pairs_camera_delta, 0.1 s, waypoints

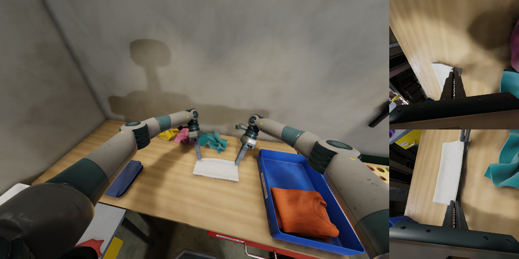R 250 193 761, -36 91 19, 14 -15 98, 3. L 29 168 791, 19 97 12, 15 -15 98, 3. Base. Camera 678, 0 -76 -65

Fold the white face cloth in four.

R: position x=+1 y=+2 z=+2 rotation rx=-0.1 ry=+0.1 rz=-0.2 grip=+2 | L: position x=+1 y=+1 z=+3 rotation rx=+0.0 ry=+0.0 rz=+0.1 grip=+2 | base forward=+0 left=+0 turn_left=+0.0
